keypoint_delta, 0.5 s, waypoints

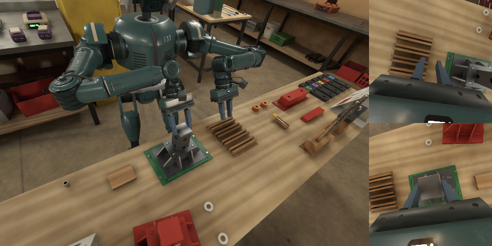R 40 477 431, 27 86 -44, -84 -1 -54, 52. L 227 494 536, 26 88 -40, -84 0 -54, 28. Base. Camera 651, 7 72 69, 99 -10 0

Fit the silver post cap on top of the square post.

R500504500522500514478500486 L499501501501498498501498498 B500500500
